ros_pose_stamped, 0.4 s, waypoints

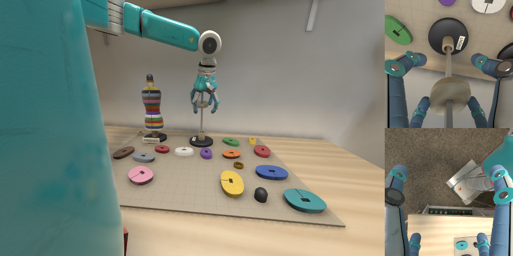R 312 -222 439, -28 -20 -94, -9 98 -19, 126, tips 0 -73 123, 72 0 123, 0 72 123, -72 0 123. L 463 486 181, 17 30 -94, -94 -23 -24, 80, tips 0 46 123, 46 0 123, 0 -47 123, -47 0 123. Base. Head 56 18. Camera 129 77 262, 54 78 -31, 82 -57 0
right_pose: {position: {x: 0.3116, y: -0.2216, z: 0.4390}, orientation: {x: 0.032, y: -0.984, z: 0.099, w: 0.147}}
right_gripper: {position: 0.1261}
right_thumb: {thumb_x: 0.0000, thumb_y: -0.0725, thumb_z: 0.1232}
right_index: {index_x: 0.0724, index_y: 0.0000, index_z: 0.1233}
right_middle: {middle_x: 0.0000, middle_y: 0.0724, middle_z: 0.1233}
right_ring: {ring_x: -0.0724, ring_y: 0.0000, ring_z: 0.1233}
left_pose: {position: {x: 0.4630, y: 0.4857, z: 0.1807}, orientation: {x: -0.785, y: 0.594, z: 0.026, w: 0.175}}
left_gripper: {position: 0.0801}
left_thumb: {thumb_x: 0.0000, thumb_y: 0.0462, thumb_z: 0.1229}
left_index: {index_x: 0.0462, index_y: 0.0000, index_z: 0.1228}
left_middle: {middle_x: 0.0000, middle_y: -0.0473, middle_z: 0.1230}
left_ring: {ring_x: -0.0469, ring_y: 0.0000, ring_z: 0.1232}
base: {forward: 0.0000, left: 0.0000, turn_left: 0.000}
head: {pan: 0.969, tilt: 0.318}

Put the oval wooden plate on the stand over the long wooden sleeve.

right_pose: {position: {x: 0.3118, y: -0.2215, z: 0.4390}, orientation: {x: 0.032, y: -0.984, z: 0.099, w: 0.147}}
left_pose: {position: {x: 0.4621, y: 0.4852, z: 0.0987}, orientation: {x: -0.788, y: 0.596, z: 0.021, w: 0.152}}
left_gripper: {position: 0.0655}
left_thumb: {thumb_x: 0.0000, thumb_y: 0.0460, thumb_z: 0.1228}
left_index: {index_x: 0.0465, index_y: 0.0000, index_z: 0.1228}
left_middle: {middle_x: 0.0000, middle_y: -0.0288, middle_z: 0.1210}
left_ring: {ring_x: -0.0295, ring_y: 0.0000, ring_z: 0.1216}
base: {forward: -0.0001, left: 0.0000, turn_left: 0.000}
head: {pan: 0.967, tilt: 0.320}
